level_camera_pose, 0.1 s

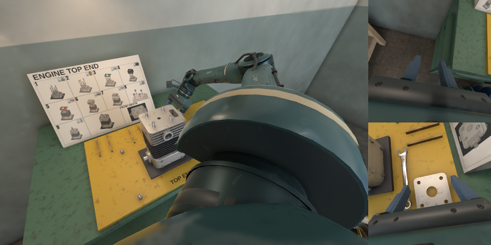R -72 467 573, -55 77 -33, -52 0 86, 91. L -472 347 -69, -35 74 57, 85 0 52, 40. Base. Head -62 41. Camera 513, 0 66 75, 100 0 0
R482617393445577467448500586091 L382587233465574557585500552040 B500500500 E500500

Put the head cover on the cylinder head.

R482620393445577467449500586091
